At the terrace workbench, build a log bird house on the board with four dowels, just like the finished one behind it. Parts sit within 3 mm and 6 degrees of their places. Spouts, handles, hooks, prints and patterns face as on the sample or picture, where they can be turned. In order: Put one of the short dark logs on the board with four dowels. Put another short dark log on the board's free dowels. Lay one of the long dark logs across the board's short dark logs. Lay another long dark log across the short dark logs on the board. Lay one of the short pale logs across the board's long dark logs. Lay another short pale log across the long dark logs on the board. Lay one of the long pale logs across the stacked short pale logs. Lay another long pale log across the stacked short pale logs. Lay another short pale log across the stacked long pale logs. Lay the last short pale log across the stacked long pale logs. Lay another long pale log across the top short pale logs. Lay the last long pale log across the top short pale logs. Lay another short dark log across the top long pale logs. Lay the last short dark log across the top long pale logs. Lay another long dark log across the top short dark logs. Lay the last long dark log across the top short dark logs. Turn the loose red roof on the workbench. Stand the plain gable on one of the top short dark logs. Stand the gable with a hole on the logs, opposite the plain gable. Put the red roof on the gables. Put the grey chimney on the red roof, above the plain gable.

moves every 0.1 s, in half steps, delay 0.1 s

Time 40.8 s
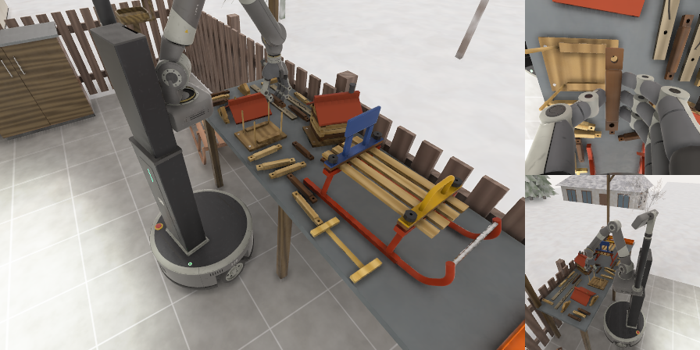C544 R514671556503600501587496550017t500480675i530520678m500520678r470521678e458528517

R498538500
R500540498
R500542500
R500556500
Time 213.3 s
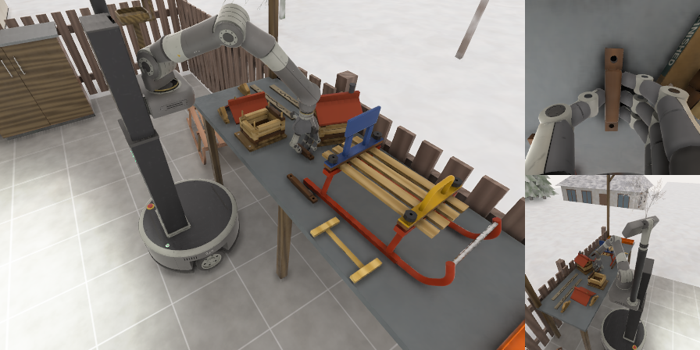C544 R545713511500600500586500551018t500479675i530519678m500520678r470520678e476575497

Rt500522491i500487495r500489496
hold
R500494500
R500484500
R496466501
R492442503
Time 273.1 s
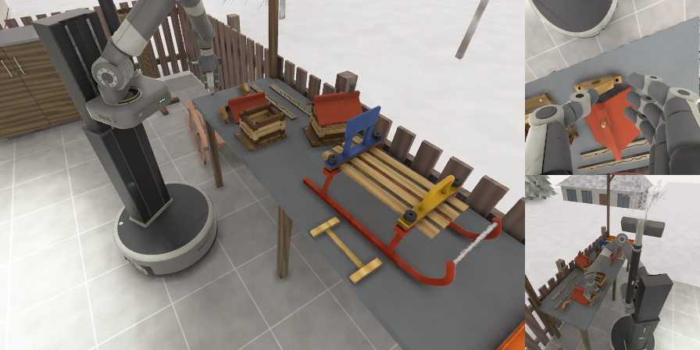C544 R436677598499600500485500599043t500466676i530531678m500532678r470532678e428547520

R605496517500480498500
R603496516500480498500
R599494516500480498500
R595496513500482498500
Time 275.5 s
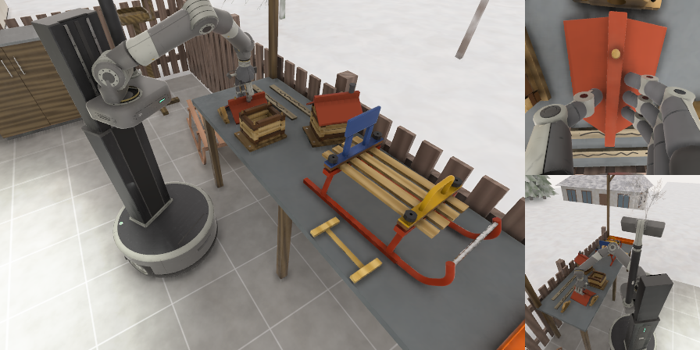C544 R477695605500600500457500590032t500472676i530526678m500526678r470527678e446574526

Rt500504500i500496500m500496500r500496500
Rt500505500i500495500m500495500r500490500
Rt500505500i500495500r500495500
Rt500505500i500495500m500495500r500495500
Rt500505500i500495500m500495500r500499500
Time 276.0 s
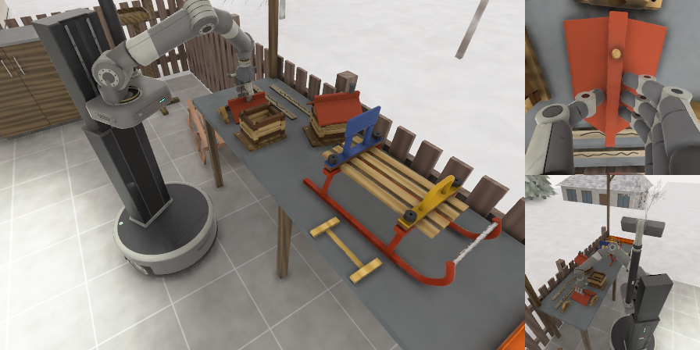C544 R477695605500600500457500590024t500476676i530522678m500522678r470520678e446574526

Rm500495500
Rt500505498i500497499m500498499r500497499
Rt500512494i500494497m500495497r500493497
Rt500518492i500491496m500492496r500490496
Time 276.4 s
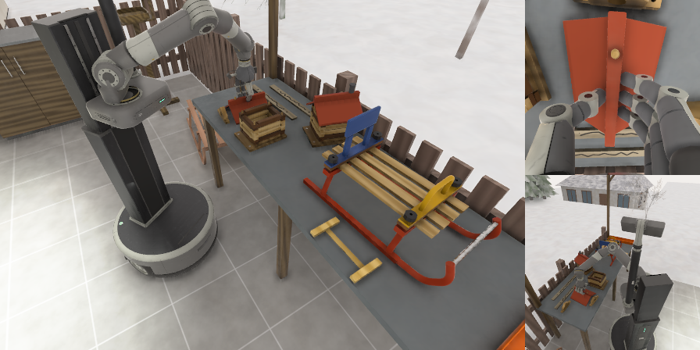C544 R477695605500600500457500590017t500479676i530519678m500519678r470519678e446574526

Rt500516493r500491497
Rt500518492i500490496m500491497r500490497
Rt500520491i500489496m500490497r500489496
Rt500521490i500488496m500489496r500488496
hold
hold
R500496500
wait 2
R500486500
R500472500
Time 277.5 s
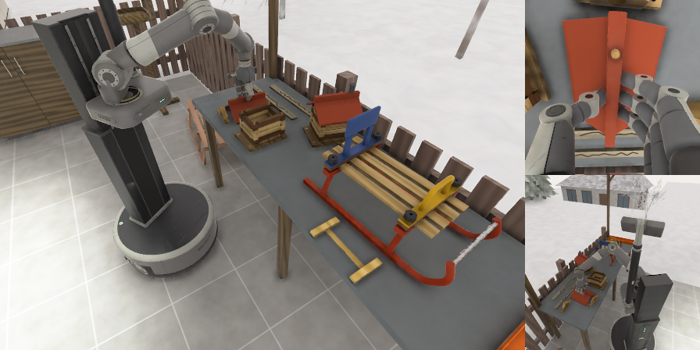C544 R477695605500600500457500590014t500481675i530518678m500518677r470518677e446574526

R500452500500504500500t500520491m500490497
R500436500500508500500
R504426501500518500500
R506426503500528500500
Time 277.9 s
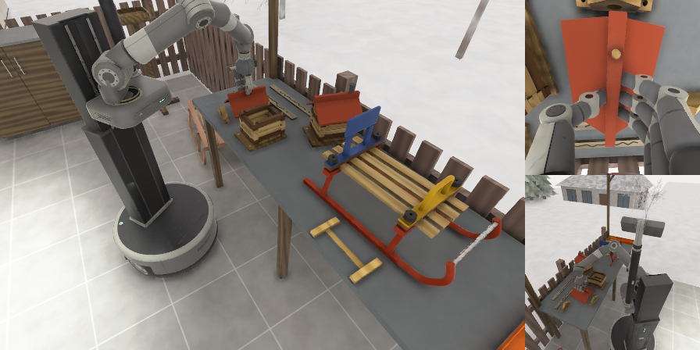C544 R477684605500600500462500592014t500481675i530518678m500518677r470518678e443569525

R510432503500534500500e484474496
R510440503500536500500
R510442501500536500500t500519492i500489496r500489496
R510440503500536500500
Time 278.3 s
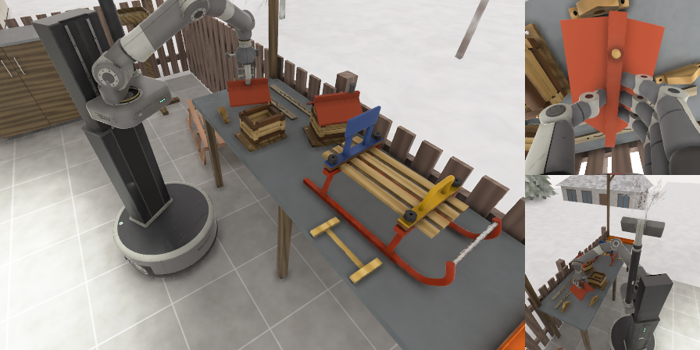C544 R479670605500600500487500599014t500481675i530518678m500518678r470518678e440562524

R508444503500536500500
R510448503500536500500
R508458503500536500500
R508470503500536500500
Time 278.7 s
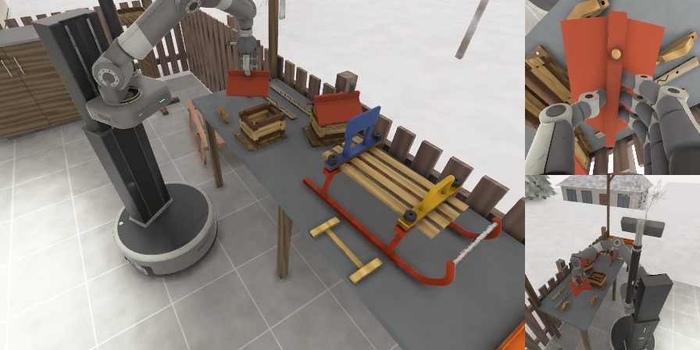C544 R482659606500600500515500599014t500481675i530518678m500518678r470518678e436557525

R508482501500536500500
R510492501500538500500
R510502503500536500500
R508512503500536500500t500518492
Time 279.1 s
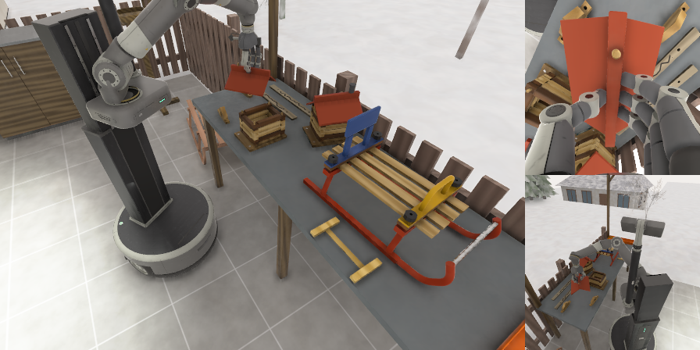C544 R484656607500600500542500591014t500481675i530518678m500518678r470518678e434555526

R510528501500536500500e513518508
R510542501500536500500
R510558503500536500500
R507564505500536498500
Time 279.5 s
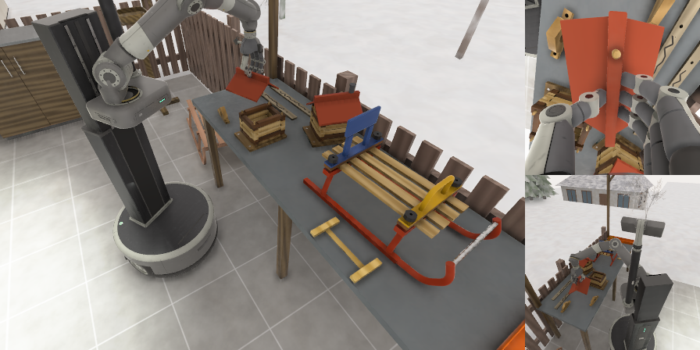C544 R486664607500600500566500575014t500481675i530518678m500518678r470518678e436559529

R505564505500534498500
R508558501500530500500
R508548499502526500500
R506536499502520498500
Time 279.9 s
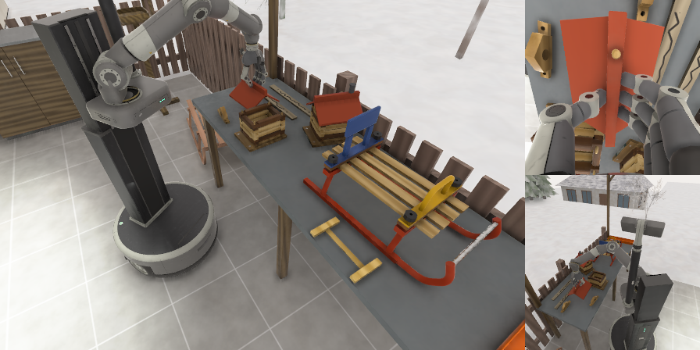C544 R488679608500600499582501557014t500481675i530518678m500518678r470518678e440566533

R502522500500514498500
R500512502500508500500
hold
R500498498
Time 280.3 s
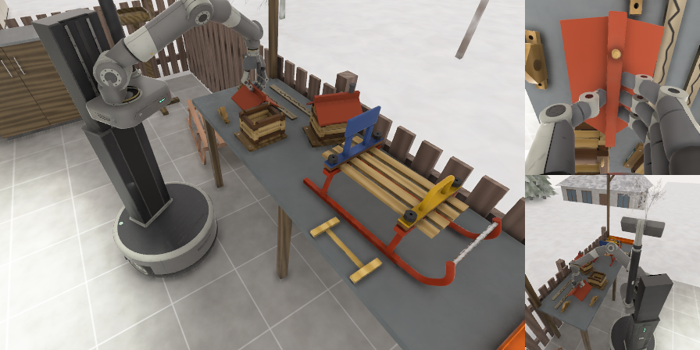C544 R488684609500600500587500548014t500481675i530518678m500518678r470518678e441569534

hold
hold
hold
hold
R498506500500500498500
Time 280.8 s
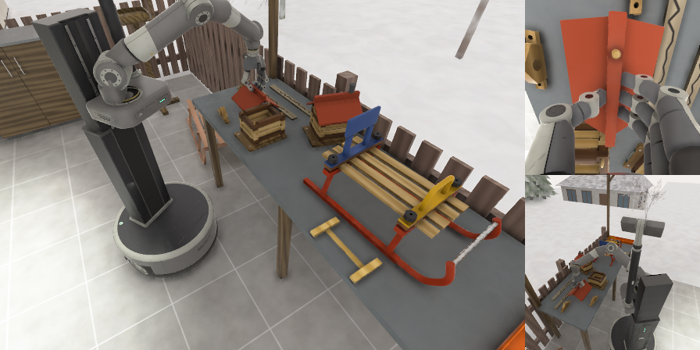C544 R488684608500600500587500549014t500481675i530518678m500518678r470518678e441569534

R498520500501502496500
R500538500501500496500
R500548498501500496500e514526504
R498542498
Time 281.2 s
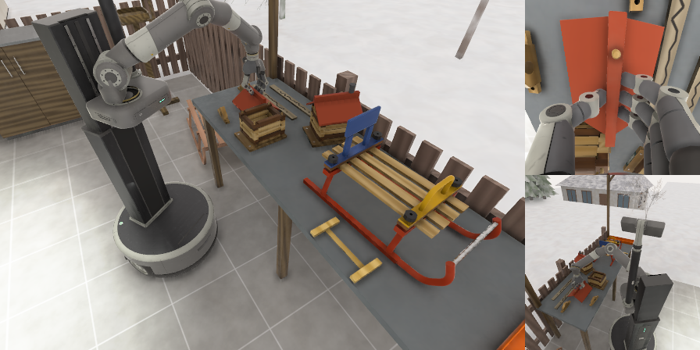C544 R488690608502600500587498548014t500481675i530518678m500518678r470518678e442570535

R498526500
R500508500
hold
R498500500
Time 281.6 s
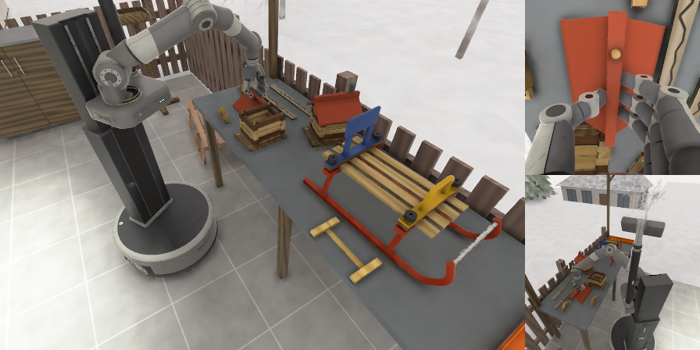C544 R488695608503600500588497548014t500481675i530518678m500518677r470518678e444574536

hold
R498504500t500513495i500492497m500492497r500491497
Rt500505498i500497499m500497499r500497499
Rt500499500i500501500m500501500r500501500
Rt500498500i500502500m500502500r500502500
Rt500497500i500503500m500503500r500503500
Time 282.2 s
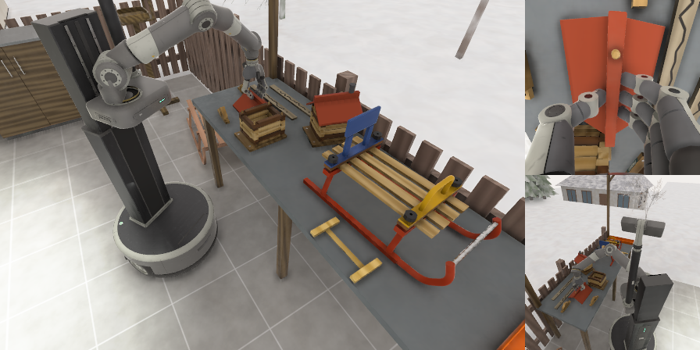C544 R488695608503600500588497548017t500479675i530519678m500519678r470519678e444574535

R500502500i500503500m500503500r500503500
Rt500498500
R500498498i500502500m500502500r500502500
Rt500498500i500502500
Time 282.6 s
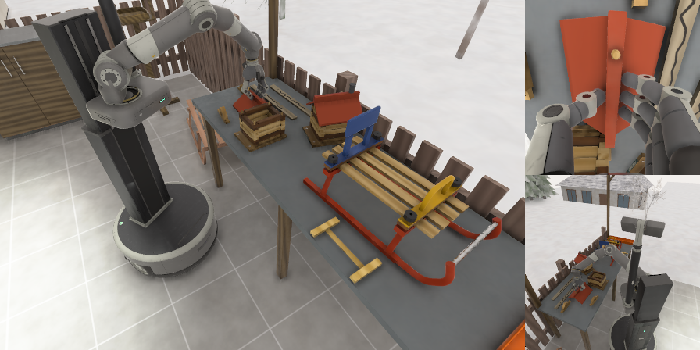C544 R488696608503600500588497548022t500477675i530522678m500522678r470522678e444574536

Rt500498501m500501500r500501500
Rt500498501m500501500r500501500
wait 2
R500500500t500499500
hold
R500502502
hold
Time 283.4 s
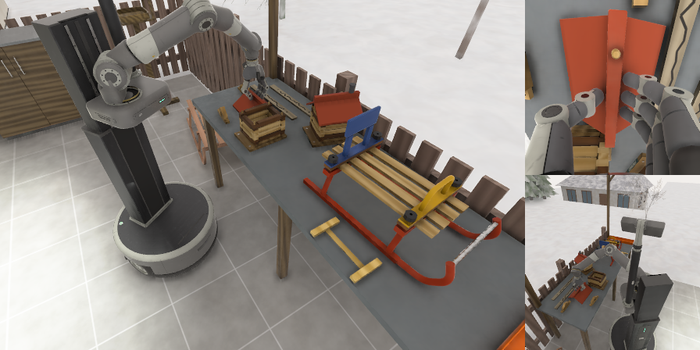C544 R488696608503600500588497548026t500474676i530524678m500523678r470523678e444574536

hold
hold
R500490500t500492500i500508500m500508500r500508500
R500478500
R497458506
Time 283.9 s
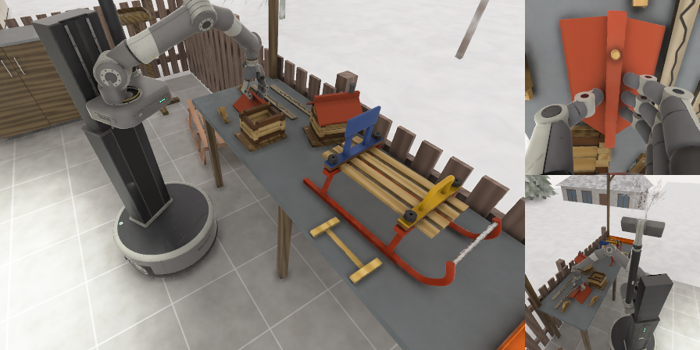C544 R488695609503600500588497548029t500473676i530525678m500525678r470525678e444574536

R494444513t500497500
R487444537500498502500
R478456559
R470470581500496502500
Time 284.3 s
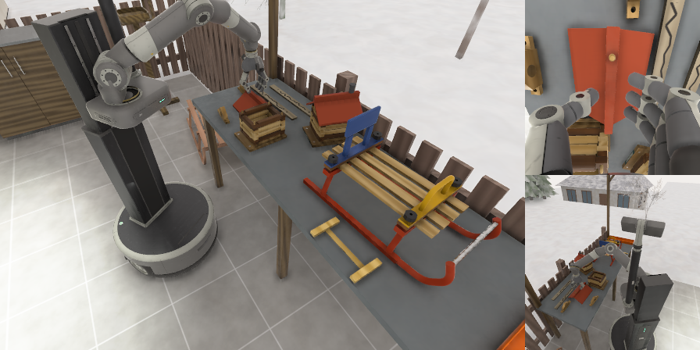C544 R487685612503600501587497549042t500466676i530531678m500531678r470531678e441569537

R467484590
R467496594500496500500
R469502595500496502500
R469504593500496502500e484546570
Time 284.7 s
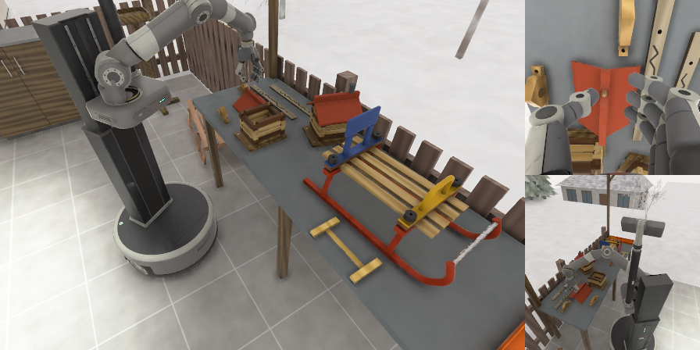C544 R480681632501600500586499551042t500466676i530531678m500531678r470531678e437573550

R467504588500496500500e482548568
R471504575500496500500
R477504561
R486502540502498500500
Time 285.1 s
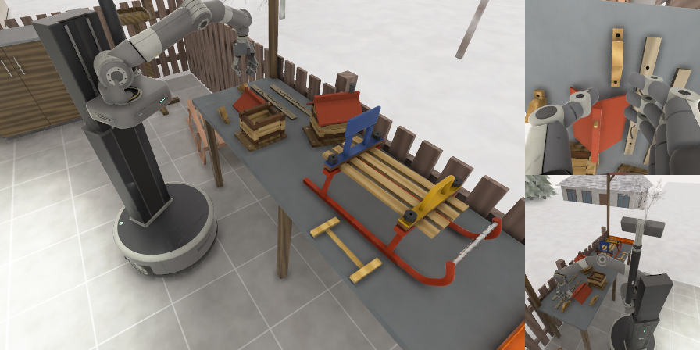C544 R473681651500600499585500553042t500466676i530531678m500531678r470531678e433583565

R493502523
R497500510
hold
R500498500
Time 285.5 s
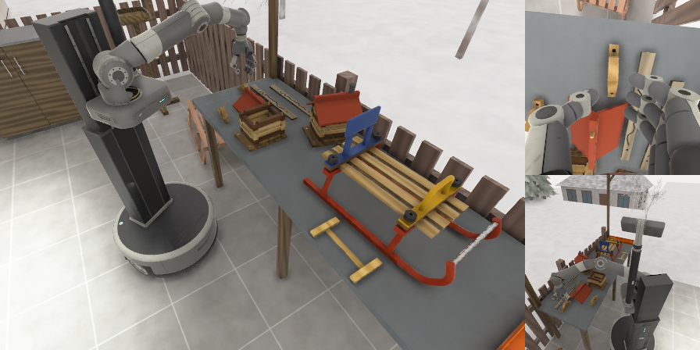C544 R471682657500600500584500554042t500466676i530531678m500531678r470531678e431587571

hold
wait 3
R503498496
hold
hold
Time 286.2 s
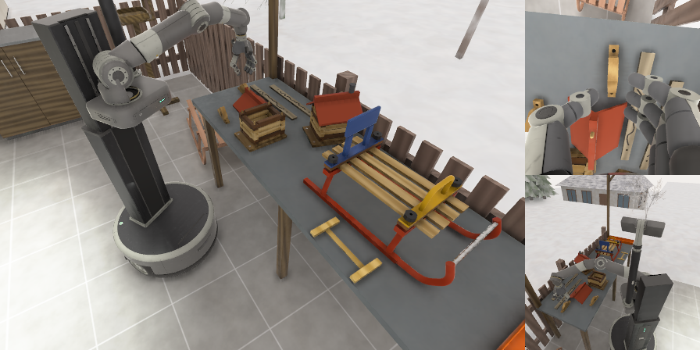C544 R471682657500600500584500554042t500466676i530531678m500531678r470531678e431587570

hold
R498510500t500503500i500497500m500497500r500497500
R498524500t500506499
R498544500t500503500
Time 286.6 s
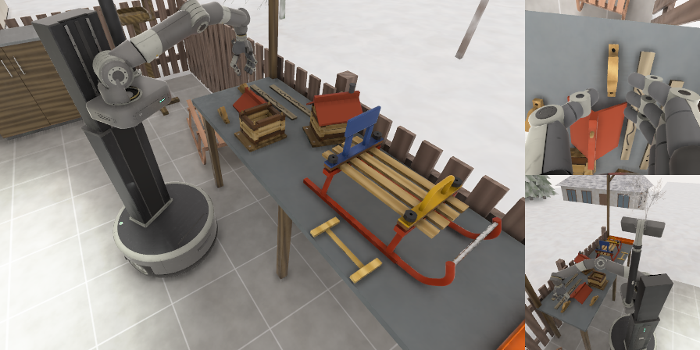C544 R471682657500600500584500554041t500467676i530531678m500531678r470531678e431587570

R498562500500498500500t500508498i500496499m500497499r500496499
R500572500t500515495i500492498m500492498r500492498
R500574500t500499500i500500501m500500501r500500501
R500568500t500495502i500502501m500502501r500502501
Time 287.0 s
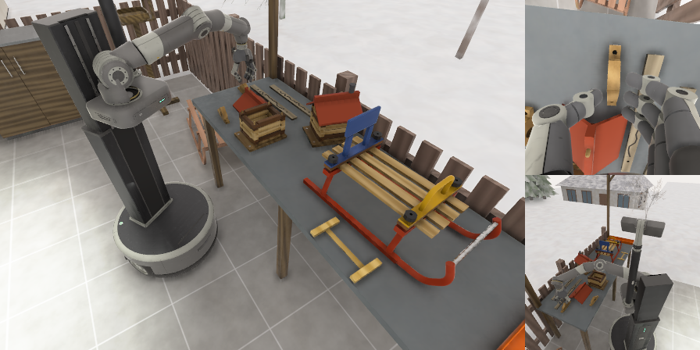C544 R471695657500600500584500555028t500475674i530526677m500526677r470526677e432594572

R500560500
R500542500
R500524500
R500508500
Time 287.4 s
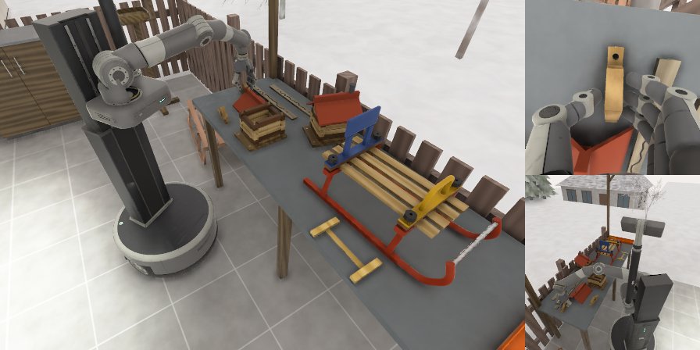C544 R471708657500600500584500555034t500471676i530528678m500528678r470528678e432602574

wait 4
R498500500
hold
hold
hold
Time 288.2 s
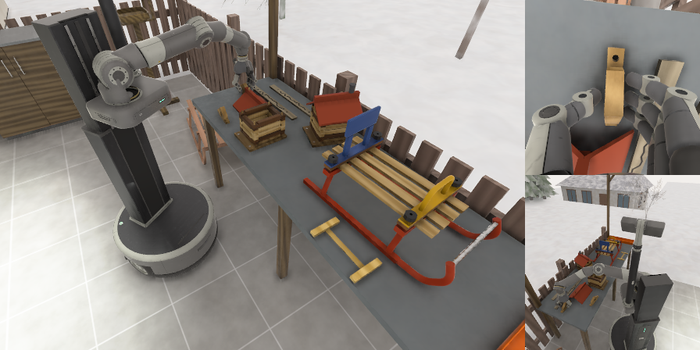C544 R471709657500600500584500555035t500470676i530528678m500528678r470528678e432603574

Rt500509500i500492500m500492500r500492500
Rt500503499i500499500m500499500r500499500
Rt500512496i500494498m500494498r500494498
Rt500505500i500495500m500495500r500495500
Ri500496500m500496500r500496500
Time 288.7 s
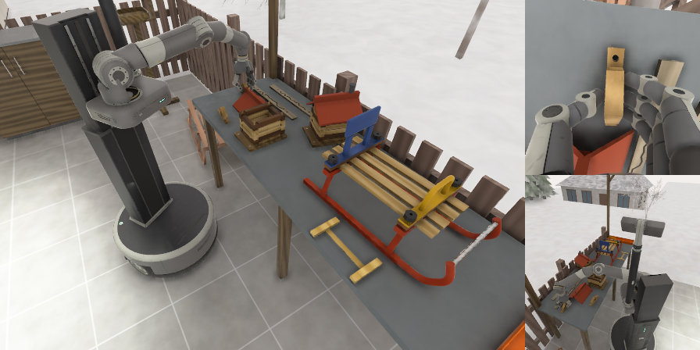C544 R471709657500600500584500555023t500478674i530523677m500524677r470523677e432603574

Rt500498502i500501501m500502501r500501501
Rt500509496i500497498m500497498r500497498
Rt500519491i500491497m500492497r500492497
Rt500525487i500487495m500487495r500487495
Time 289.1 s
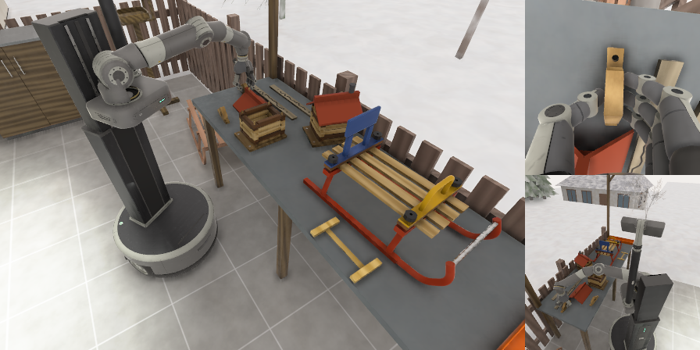C544 R471709657500600500584500555020t500479675i530522678m500522677r470522678e432603574

Rt500522489m500488496
Rt500522490i500486495m500487496r500486495
hold
hold
R500488500
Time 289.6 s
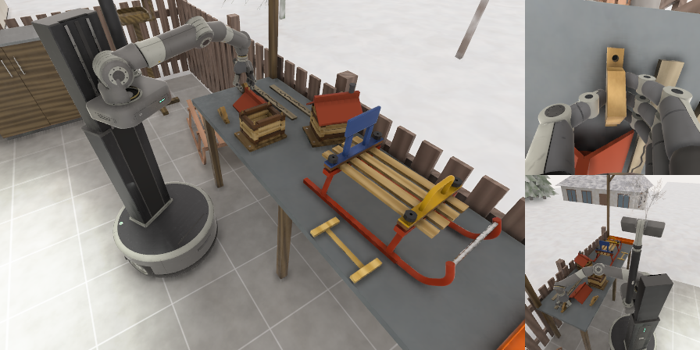C544 R471710657500600500584500555017t500481674i530522677m500522677r470522677e432603574

R500474500
R500454498
R501436494e504460484
R504418484e505446477
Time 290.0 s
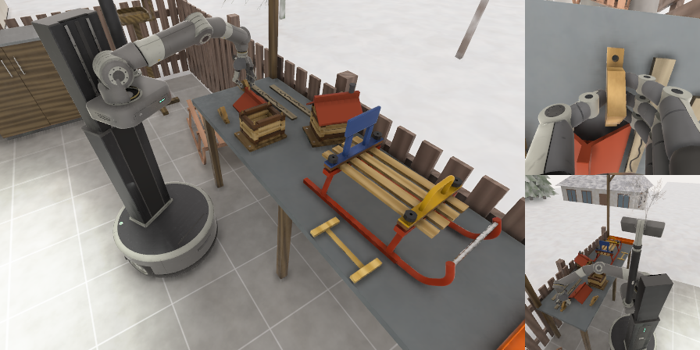C544 R471702657500600500584500555017t500481674i530522677m500522677r470522677e432599573

R510406475e504434468
R516406460e508430459
R522418445498502500500e511436449
R530438430e513442439
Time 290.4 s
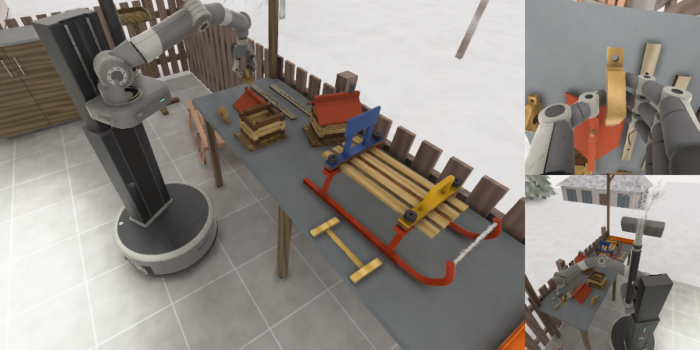C544 R474683650501600501584499555017t500481674i530522677m500522677r470522677e433585566

R534456418500500500500
R537470410500500500500
R540480405500502500500
R540484405
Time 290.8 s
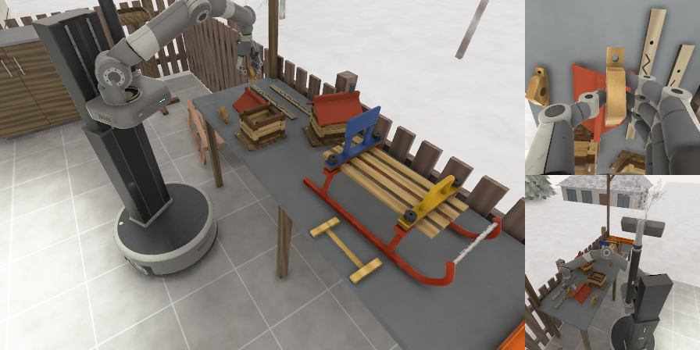C544 R482674632501600501584498554017t500481674i530522677m500522677r470522677e437572551

R540484405
R540482405500502500500
R540482405500502498500
R540484405e503478434
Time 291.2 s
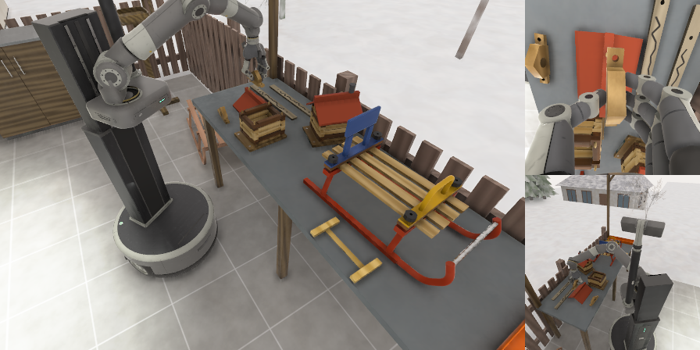C544 R490670611502600501585498553017t500481674i530522677m500522677r470521677e438564535

R540484405e503484436
R540488405500502500500
R540492405
R540494405
